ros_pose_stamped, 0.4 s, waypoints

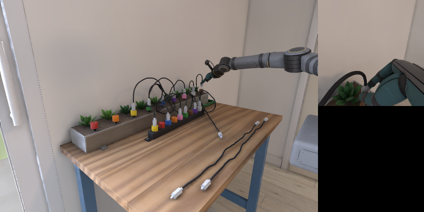R 725 -271 137, 68 18 -71, 26 -97 0, 3, tips 14 29 104, 13 50 106, 6 38 53. Base. Camera 128 773 354, 65 -70 -30, -73 -68 -1
pose: {position: {x: 0.7252, y: -0.2708, z: 0.1365}, orientation: {x: -0.916, y: -0.122, z: -0.379, w: 0.049}}
gripper: {position: 0.0025}
thumb: {thumb_x: 0.0141, thumb_y: 0.0288, thumb_z: 0.1042}
index: {index_x: 0.0130, index_y: 0.0500, index_z: 0.1059}
middle: {middle_x: 0.0057, middle_y: 0.0379, middle_z: 0.0527}
base: {forward: 0.0000, left: 0.0000, turn_left: 0.000}

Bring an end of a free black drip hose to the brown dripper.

pose: {position: {x: 0.7249, y: -0.2707, z: 0.1334}, orientation: {x: -0.916, y: -0.122, z: -0.379, w: 0.048}}
gripper: {position: 0.0000}
thumb: {thumb_x: 0.0143, thumb_y: 0.0404, thumb_z: 0.1001}
index: {index_x: 0.0150, index_y: 0.0388, index_z: 0.1018}
middle: {middle_x: 0.0057, middle_y: 0.0375, middle_z: 0.0531}
